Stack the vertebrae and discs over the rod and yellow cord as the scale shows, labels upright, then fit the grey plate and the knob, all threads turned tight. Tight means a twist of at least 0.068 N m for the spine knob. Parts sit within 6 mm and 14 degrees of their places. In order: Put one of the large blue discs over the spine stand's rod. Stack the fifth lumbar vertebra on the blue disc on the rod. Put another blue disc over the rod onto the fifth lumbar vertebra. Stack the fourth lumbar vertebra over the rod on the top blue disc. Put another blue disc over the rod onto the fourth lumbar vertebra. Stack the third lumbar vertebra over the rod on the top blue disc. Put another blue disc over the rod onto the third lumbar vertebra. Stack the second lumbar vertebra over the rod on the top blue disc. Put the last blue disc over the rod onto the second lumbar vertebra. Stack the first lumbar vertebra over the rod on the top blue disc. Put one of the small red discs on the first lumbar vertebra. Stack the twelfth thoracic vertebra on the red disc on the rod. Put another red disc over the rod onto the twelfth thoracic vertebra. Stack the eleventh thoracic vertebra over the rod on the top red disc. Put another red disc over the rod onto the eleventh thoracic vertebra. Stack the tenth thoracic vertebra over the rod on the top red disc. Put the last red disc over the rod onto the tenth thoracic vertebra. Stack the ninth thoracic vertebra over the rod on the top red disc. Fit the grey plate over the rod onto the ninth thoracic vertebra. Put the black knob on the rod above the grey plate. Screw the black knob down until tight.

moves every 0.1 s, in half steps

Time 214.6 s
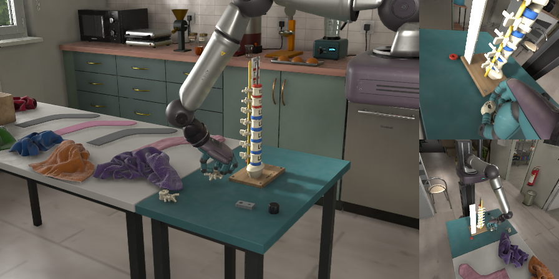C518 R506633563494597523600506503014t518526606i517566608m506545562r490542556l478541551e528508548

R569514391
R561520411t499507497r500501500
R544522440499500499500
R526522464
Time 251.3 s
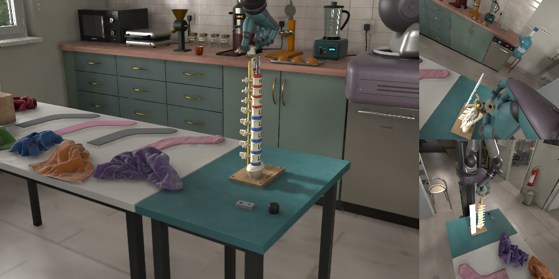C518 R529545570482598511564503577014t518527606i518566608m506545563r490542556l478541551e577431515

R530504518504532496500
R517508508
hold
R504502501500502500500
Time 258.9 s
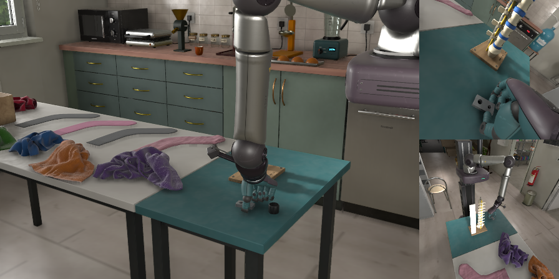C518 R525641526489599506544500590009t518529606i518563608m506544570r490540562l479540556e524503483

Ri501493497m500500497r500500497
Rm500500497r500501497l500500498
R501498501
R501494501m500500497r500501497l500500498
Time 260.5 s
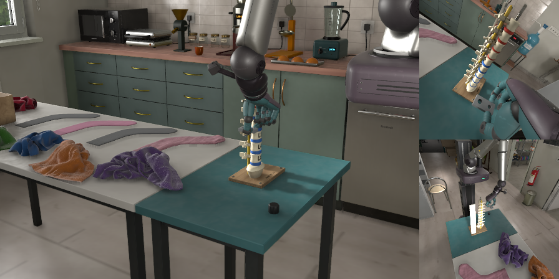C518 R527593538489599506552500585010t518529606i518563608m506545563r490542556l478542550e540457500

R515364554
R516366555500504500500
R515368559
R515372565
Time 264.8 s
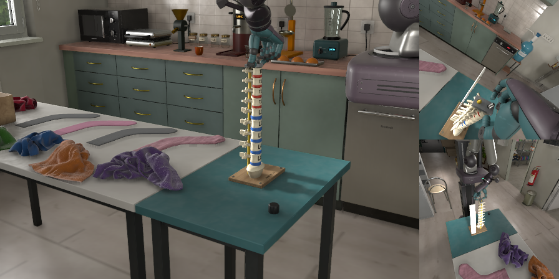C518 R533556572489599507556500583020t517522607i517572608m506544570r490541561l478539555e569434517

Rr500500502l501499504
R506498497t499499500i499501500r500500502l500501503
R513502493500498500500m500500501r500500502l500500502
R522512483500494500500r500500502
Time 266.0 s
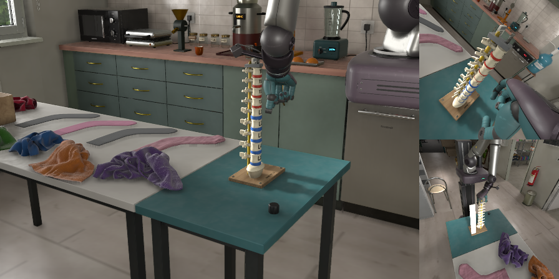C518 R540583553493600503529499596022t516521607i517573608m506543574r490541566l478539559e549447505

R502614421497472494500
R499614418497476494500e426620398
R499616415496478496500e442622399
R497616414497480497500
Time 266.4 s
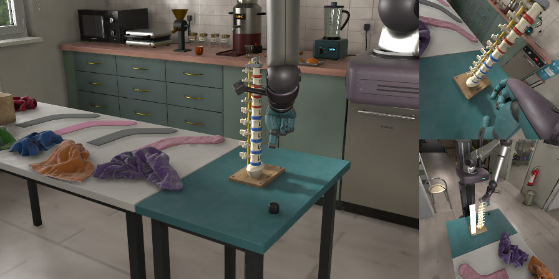C518 R540604538497600501513500599022t516521607i517573608m506543574r490541566l478539559e536466489

R499618412499480496500
R501616412499482496500
R506614416499484496500
R509598431499488496500
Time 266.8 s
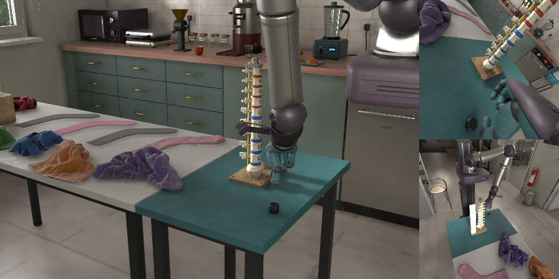C518 R540623523499600500503500600022t516521607i517573608m506543574r490541566l478539559e531485476

R509572450500490497500
R507544470
Re503522483
hold
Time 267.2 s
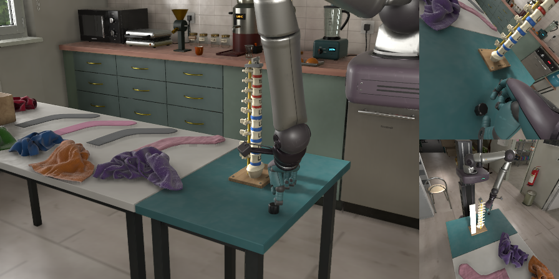C518 R541631518500600500500500600022t516521607i517573608m506543574r490541566l478539559e530495472

hold
hold
R501510504
R502522507
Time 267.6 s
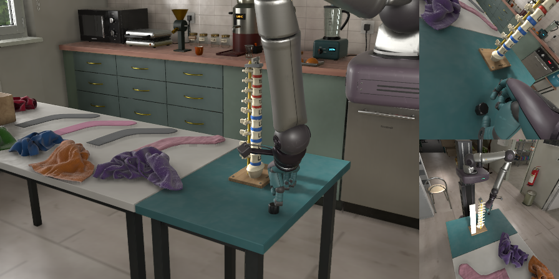C518 R540632518500600500500500600022t516521607i517573608m506543574r490541566l478539559e530495471

R502534507
R502538507t501505500i501495500
R501532504
R503522503i501495500
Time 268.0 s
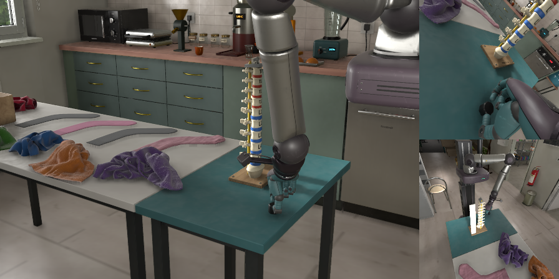C518 R540638519501600500500500600016t517525607i517568608m506543574r490541566l478539559e529502471

R503514500i500495500
R503508500t500501500i500495500
Rt500502500i500495500
Rt499499500i500499500
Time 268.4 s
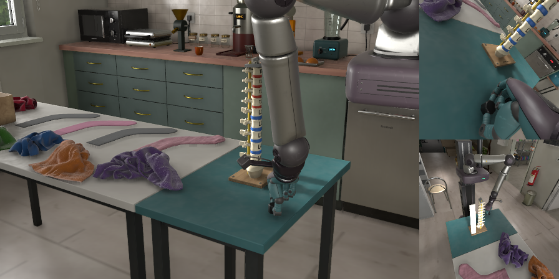C518 R540639519500600500500500600013t517526607i518564608m506543574r490541566l478539559e529504471

Rt500502498i501497498m500500499r500500499l501501499
Rt500506498i501495497m500500497r500500497l501500497
Rt501507498i501494497
Rt501507498i501493498m500500497r500500497l501500497
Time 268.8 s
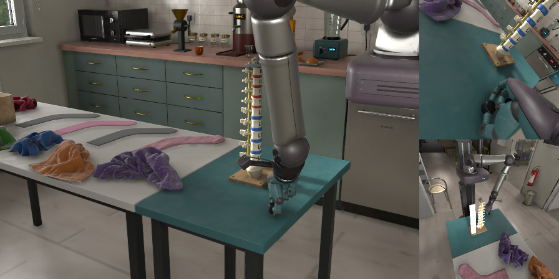C518 R540639519500600500500500600011t517527606i518564607m506543571r490541563l479539557e529504471

Rt501507498i501492498m500500497r500500497l501500497
Ri501492497m500500497
Rm500500497r500500497l500500498
Rm500500497r500501497l500500498
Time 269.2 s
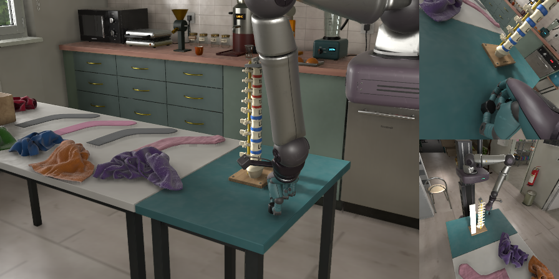C518 R540639519500600500500500600011t517528606i518564608m506544567r490540560l479539554e529504471

R501498501
R501496501m500500497r500501497l500501498
R501486501
R500472503499500501500
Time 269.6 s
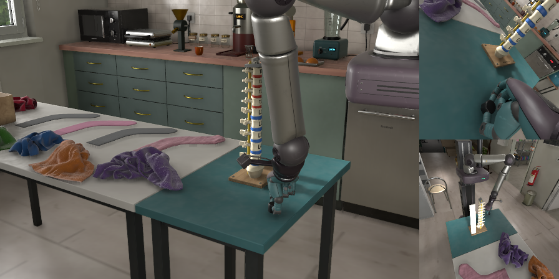C518 R540638519500600500500500600011t517528607i518564608m507544565r490541557l479540552e529503471

R493448507497502500500m500501498r500501499l500501499
R483416514494502500500e505404532
R474390524490502499500e511372555
R467376532486496497500e521354570
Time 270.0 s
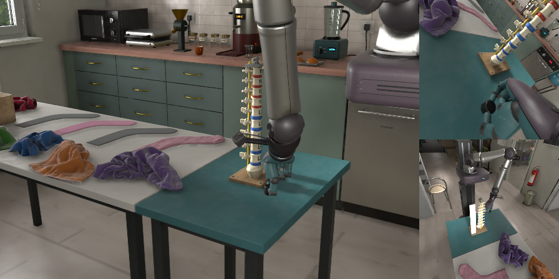C518 R538627521501600497500503600011t517528607i518564608m506545563r490542556l478541551e529490475

R461372540484488496500
R460372544483478497500
R460372550484468499500
R463374553486458497500
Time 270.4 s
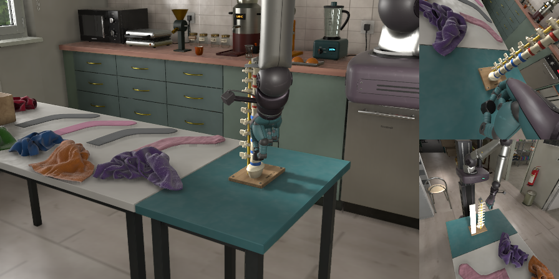C518 R531606527503599488491512599011t517528607i518564608m507545563r490542556l478541551e536465489

R467378554487448496500
R471384556487440496500
R477390556490432496500
R481394557493428499500e592422534
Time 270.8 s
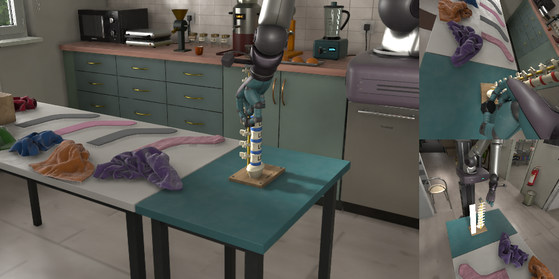C518 R525585537511598483456520588011t517528607i518564608m507545563r490542556l478541551e550446501

R487398557496424499500
R492402557497422500500e590442540
R499408558500422500500e590446557
R502412561500422503500e592452564
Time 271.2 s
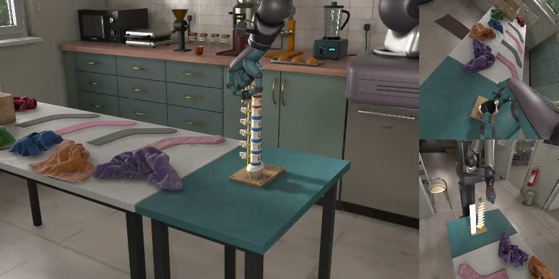C518 R524569546518598488423522560011t517528607i518564608m506545563r490542556l478541551e565436507

R508416561503422506500e589462561
R512420562503422508500e580470553
R519424563503422511500
R524426568502424513500
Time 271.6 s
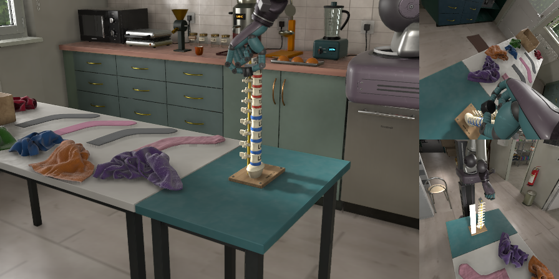C518 R525556557517599497404517521011t517528607i518564608m507545563r490542556l478541551e578430517

R529432570500428517500
R534438574499432521500
R535450570498442523500
R532468559497454520500
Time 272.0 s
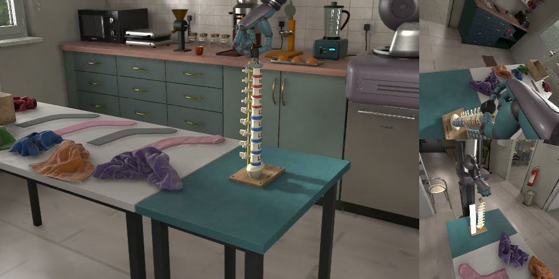C518 R530546569506600501401506485011t517528607i518564608m507545563r490542556l478541551e584429523

R526486542496470516500
R517500525
R510506513499494504500
R504504504
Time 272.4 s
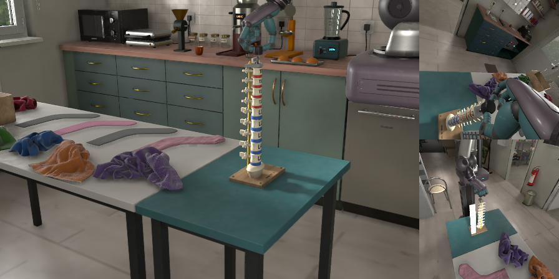C518 R532546573501600500403501475011t517528607i518564608m507545563r490542556l478541551e582431528

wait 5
R503500497
hold
hold
R501498499
hold
hold
R503500500
R503502500
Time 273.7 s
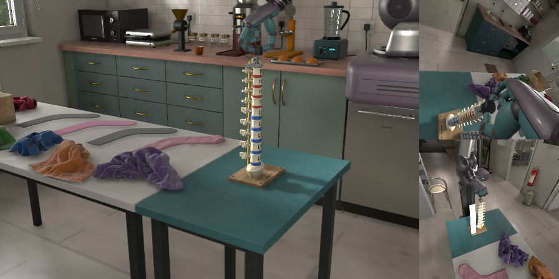C518 R532546573501600500403501475011t517528607i518564608m506545563r490542556l478541551e582431528

R503506500
R503508500
R503510500
R503512500
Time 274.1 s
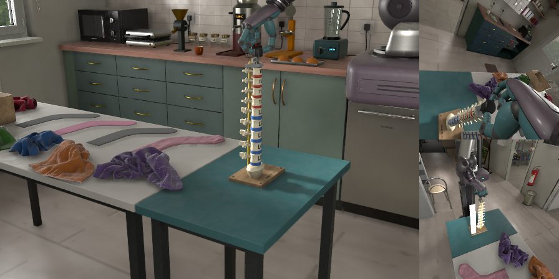C518 R532548573501600500403501475011t517528607i518564608m506545563r490542556l478541551e581431529

R503514500
R503514500
R503512500
R503512500
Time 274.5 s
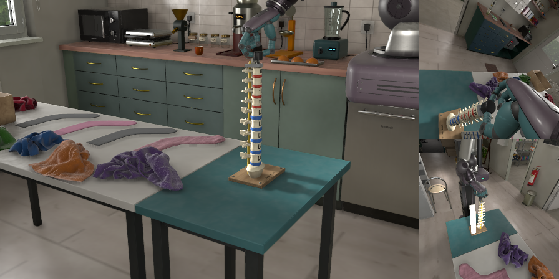C518 R532550573501600500403501475011t517528607i518564608m507545563r490542556l478541551e580432531

R503512500
R503514500
R503498500
hold
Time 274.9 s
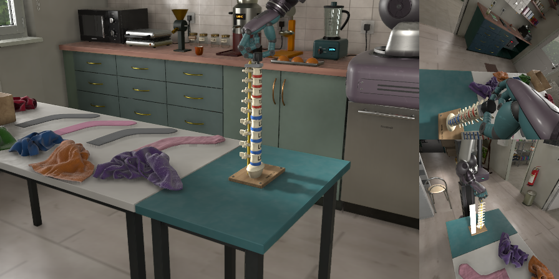C518 R532551573500600500403500475011t518528606i518565607m507545563r490542556l478541551e579432531

hold
hold
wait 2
R503498500500514500500
R504500501500530500500
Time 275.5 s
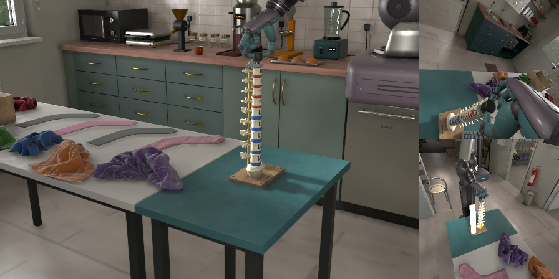C518 R532551573501600500403501476011t518528606i518564608m507545563r490542556l478541551e580432531

R506500500500554500500t500505497i501492497r499501499l500501500
R506500500501574501500
R506500500501586501500
R504498501501592501500t500505498i501493498
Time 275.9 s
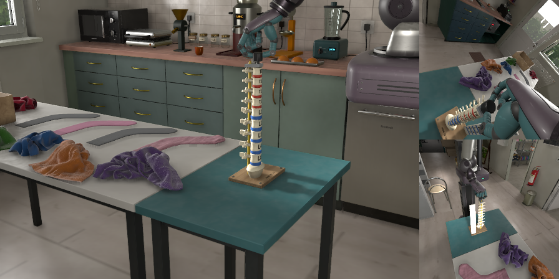C518 R532551573500600500401500512011t518528606i518564608m507545563r489543556l478542551e585429525

R504498501500592500500
R504500501500590500500
R506500500500578500500
R506500500500560500500
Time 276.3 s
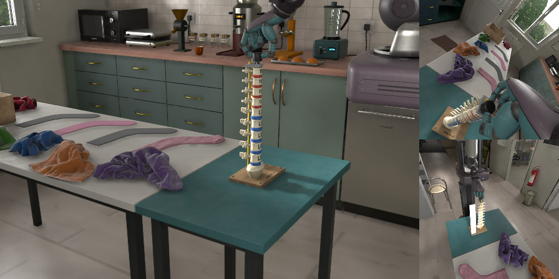C518 R533550573500600500416500555011t518528607i518564608m507545563r489543556l478542551e589428519

R504502499499536499500
hold
hold
hold
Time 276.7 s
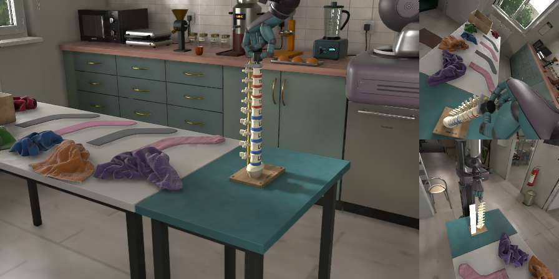C518 R533550573500600500430500571011t518528607i518564608m507545563r489543556l478542551e588428516

hold
Rt500504498i501495498
Rt500501499i500498499
R503498500t500499500i500501500
R501498501t500496501i500503500
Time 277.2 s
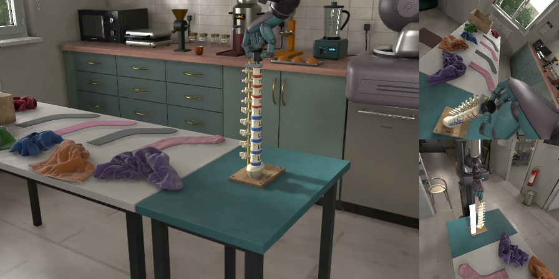C518 R533550573500600500430500571013t518527607i517566608m507545563r489543556l478542551e588428516

Rt499494500i499505500
Rt497486503i497517503m500499505r500498504l501498503
Rt498484511i498520514m500498507r500499504l500499503
Rt498484514i499515513m500499509r500498507l501498506
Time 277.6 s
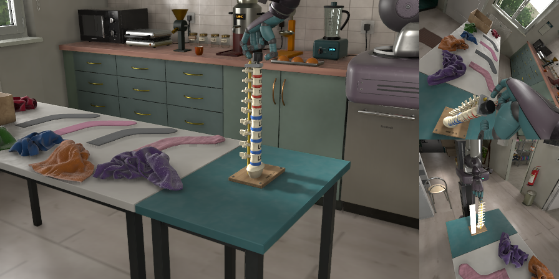C518 R533550573500600500430501571036t516512614i515584618m507543568r490542559l478540554e588427517

Rm500500506r500500504l500499503
R503500500t497496504i500502502m500501504r500500504l500500502
Rt498500501m500501502r500500502l500500502
R503498500t499500500m500500502r500500502
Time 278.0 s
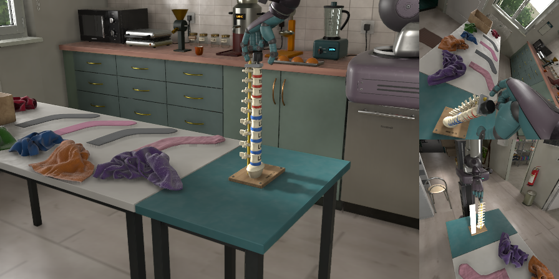C518 R533550573500600500430500571045t513506621i515588622m506544573r490541564l478540557e588428516

Rt502499500r500500502
R503496497497496500500t501499500l501500501
R503492497497492500500t501499500r500499501l501500501e533496526
R500484503501490501500e541496526
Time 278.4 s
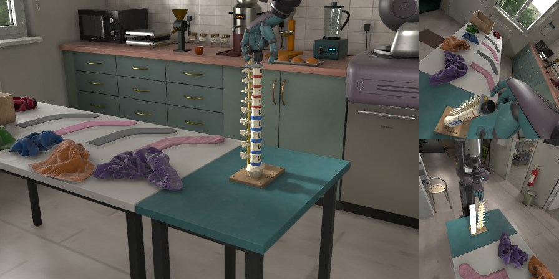C518 R533550573500600499428501569045t515505621i515588622m506543574r490541566l479539559e590427518

R499480507501488501500l500500501e523496505
R499480504500486500500e498498482
R503484500497484497500e485500469
R506486497496484493500
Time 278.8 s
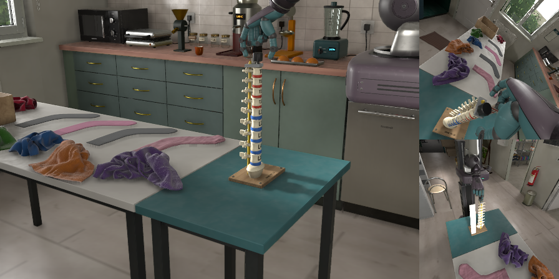C518 R533547573501600499422501563046t515505621i515588622m506543574r490540566l478539559e592427517

R508486500496484493500t499500500
R509484503493480487500
R509482506487472482500
R511484505485466475500
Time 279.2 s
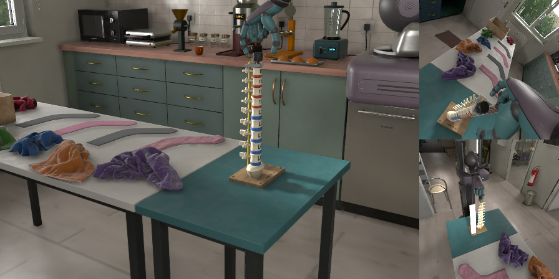C518 R534544573508599494415510553046t514505621i515588622m506543574r490540566l478539559e591427515

R513486507484462471500t501500500
R516492507485460469500
R514494505487462468500
R513496507490466473500t499500500
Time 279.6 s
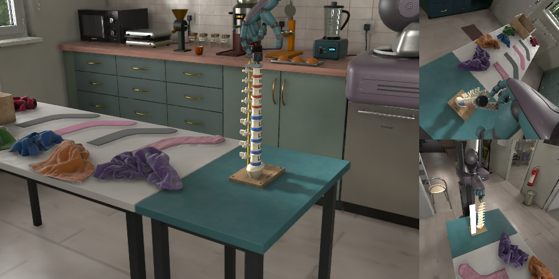C518 R536543574527596491410529532046t515505621i515588622m506543574r490540566l478539559e585428516

R510498504493472479500
R521500498494482486500
R538500492
R549500487
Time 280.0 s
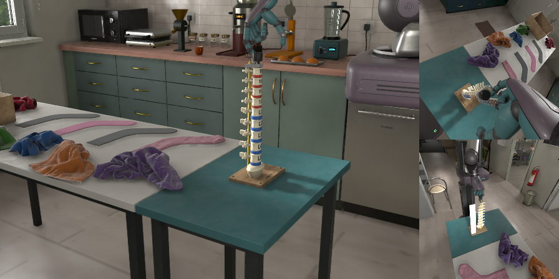C518 R540543574536593491410537522046t514505621i514590622m506543574r490540566l478539559e582429517

R549498484
R539500477i501497501
R528500468500498500500i502496501
R512502464i503497501
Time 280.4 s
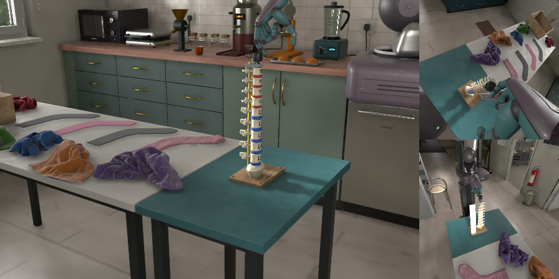C518 R546542571536593491410537522044t513505621i513586622m506543574r490540566l478539559e588428516

R497502466
R481502473i503501500
R470502482i502503500
R463502495i501504500
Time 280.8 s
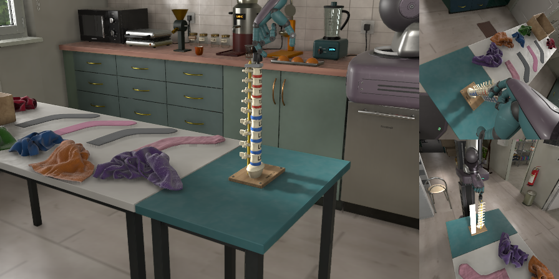C518 R545543567536593491409537521043t514505621i517583623m506543574r490540566l478539559e590427514

R461502509i500506500
R465502522i499509499
R475502531i499510499
R491500538i498510499
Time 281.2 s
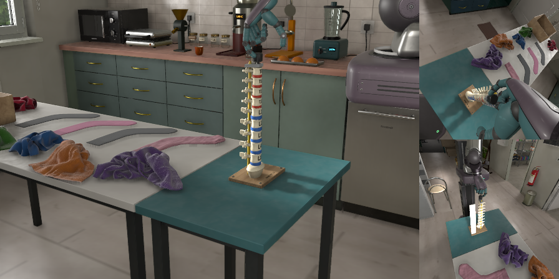C518 R538543569536593491409537520046t513505621i519591622m506543574r490540566l478539559e585428515

R508500538i497506500
R524502527i497501500
R536502515i496498500
R542502502i497495500
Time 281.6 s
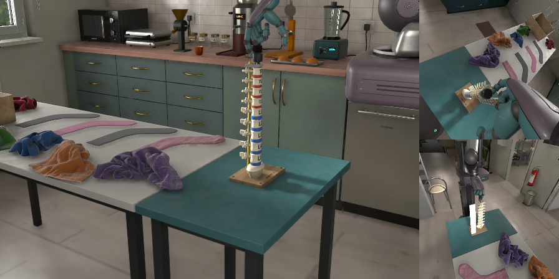C518 R541543573536593491409537521049t513505621i514596621m506543574r490540566l478539559e583429517

R544500489i498493501
R535500478i500491501
R524500470i502491501
R507502465i502494501
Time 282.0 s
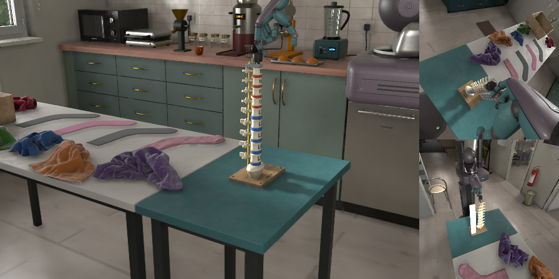C518 R547543571536593491409537522044t514505621i513586622m506543574r490540566l478539559e588427516

R492502468i502498501
R478500476i502500501
R467500488i502503500
R462500499i502504500
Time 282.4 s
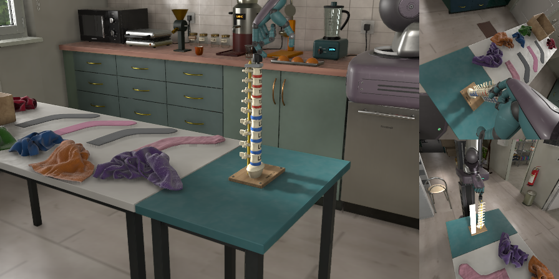C518 R543543567536593491409537521042t514505621i516581623m506543574r490540566l478539559e589427514

R462502513i501507499e460510503
R468502525i500510500e458510506
R479502536t501500500i498512499
R498500540i498511500
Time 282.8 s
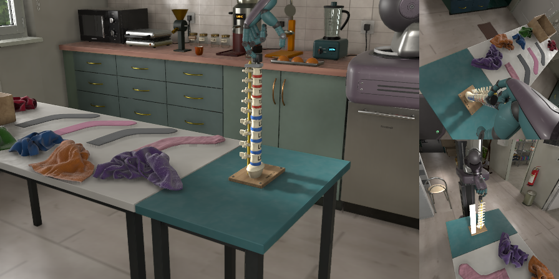C518 R538543569536593491409537520046t514505621i518590622m506543574r490540566l478539559e584428515

R515502539t501500500i495508499
R520502525i497502500
Ri497498500
Ri498496500
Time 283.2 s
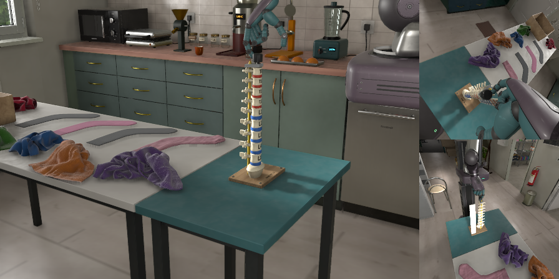C518 R540543573536593491409537521049t515506621i514595622m506543574r490540566l478539559e582429517

Ri499495500
Ri500494501
Ri501494501
Ri501493501
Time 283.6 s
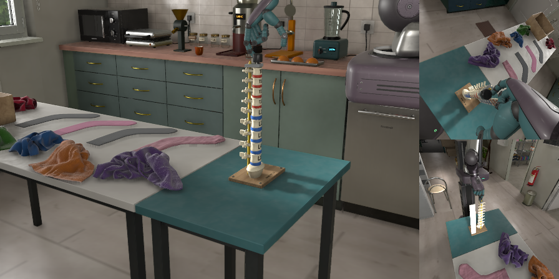C518 R540543573536593491410537521047t515506621i513592622m506543574r490540566l478539559e582429517

R513498498i501493500
R527500498i502493500
R538500492i502492500
R541500484i503492501
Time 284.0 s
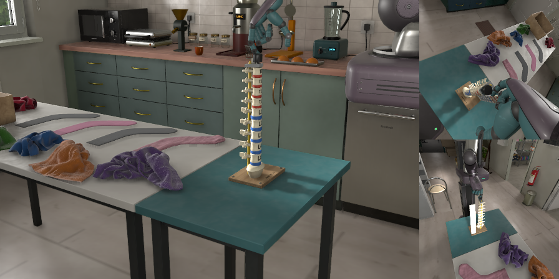C518 R544544574536593491410537522045t515505621i513588622m506543574r490540566l478539559e584429517

R532498473
R521500467i503496501
R502500469i502500500
R488502472i501502500
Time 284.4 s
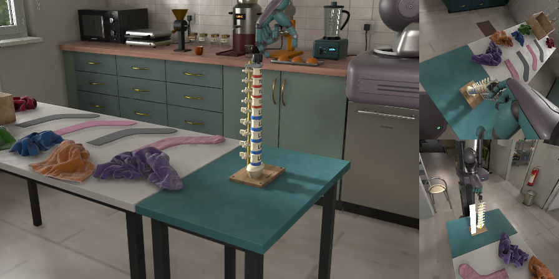C518 R546543569536593491409537521042t515505621i516582623m506543574r490540566l478539559e589427515

R476500479i501504500
R467500491i500504498
R458502501t501507494i500494485
R448500511t502513485
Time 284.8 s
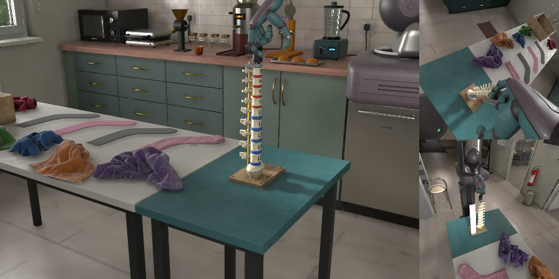C518 R542543567536593491409537521039t515507620i517579619m506543574r490540566l478539559e587428514

R454500513501488504500i499495489
R472500512503470511500t501509491i500498497
R487500510502444521500t500504498i500498499
R495500511499422530500t500500499i501494499m500500499
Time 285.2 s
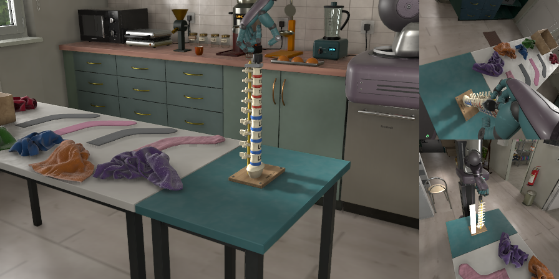C518 R535544569531595498405531503023t517521607i516574608m506543574r490540566l478539559e584429517

R495504514495406537500t500500499i500499500m500501500
R493510516489396540500t500502499i501497499m500500499r500500499l501500499e469522573
R492518517485390538500i500500501m500500501r500500501l501500500e450534588
R492526514481388534500t500501500i501497499m499500500r501500500e436548600
